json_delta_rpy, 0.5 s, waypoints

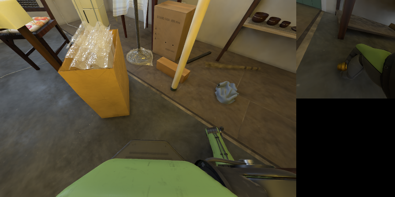R 250 -513 30, 13 -23 -96, -91 -41 -3, 18, tips 15 22 124, 15 67 125, 7 44 64, -10 42 57. Base. Camera 122 2 874, 56 2 -83, 3 -100 0

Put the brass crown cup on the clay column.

{"arm": {"position": {"x": 0.0, "y": 0.0, "z": 48.0}, "rotation": {"roll": -2.8, "pitch": 1.1, "yaw": 2.4}, "grip": 0.04, "thumb": {"thumb_x": 1.1, "thumb_y": 11.9, "thumb_z": -2.1}, "index": {"index_x": 2.0, "index_y": -11.1, "index_z": -2.8}, "middle": {"middle_x": -0.1, "middle_y": 0.0, "middle_z": -0.2}, "ring": {"ring_x": 0.0, "ring_y": 0.4, "ring_z": -0.8}}, "base": {"forward": -0.1, "left": 0.0, "turn_left": 0.0}}
